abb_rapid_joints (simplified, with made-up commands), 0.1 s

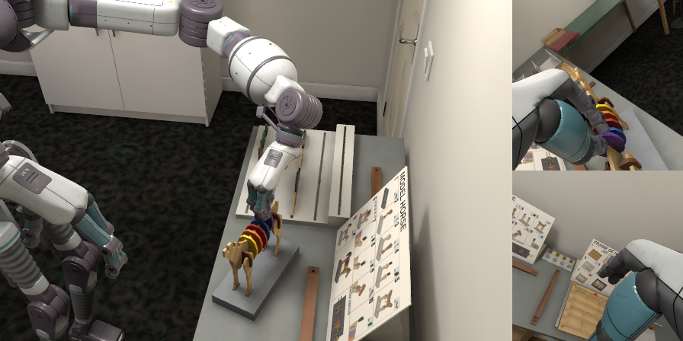R joints 79 78 -41 110 78 -86 28, 600 -478 533, 1 0 -100, 100 0 1, 119, tips 21 -14 152, 30 130 154, 6 130 155. L joints 87 27 -87 69 118 -67 -68, 743 4 205, -2 -5 -100, 20 98 -5, 0, tips 21 -48 153, 33 -68 155, 8 -68 154. Torso joints 560. Base. Camera 1032 -919 1152, -24 72 -65, 95 30 -2
T_ROB_R: MoveAbsJ [78.9,77.7,-41.3,109.9,77.8,-86.2,27.7], v10, fine, tool0;
T_ROB_R: g_MoveTo 119.0;
T_ROB_R: Set_thumb [21.3,-13.6,151.9];
T_ROB_R: Set_index [29.9,129.6,153.6];
T_ROB_R: Set_middle [5.8,130.3,154.5];
T_ROB_L: MoveAbsJ [87.1,26.8,-86.6,69.4,118.1,-66.6,-68.0], v10, fine, tool0;
T_ROB_L: g_MoveTo 0.0;
T_ROB_L: Set_thumb [20.9,-48.0,152.9];
T_ROB_L: Set_index [33.4,-67.8,154.6];
T_ROB_L: Set_middle [8.5,-68.4,154.2];
Set_torso [560.4];
Set_base [0.0,0.0,0.0];

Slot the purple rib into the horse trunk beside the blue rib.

T_ROB_R: Set_thumb [21.2,-13.5,151.9];
T_ROB_R: Set_index [30.0,129.5,153.6];
T_ROB_L: MoveAbsJ [86.8,26.8,-86.6,69.3,117.9,-66.4,-68.3], v40, fine, tool0;
T_ROB_L: g_MoveTo 0.5;
T_ROB_L: Set_thumb [24.0,-77.1,140.9];
T_ROB_L: Set_index [30.3,-52.7,148.3];
T_ROB_L: Set_middle [7.6,-55.0,147.3];
Set_base [0.0,0.1,0.0];
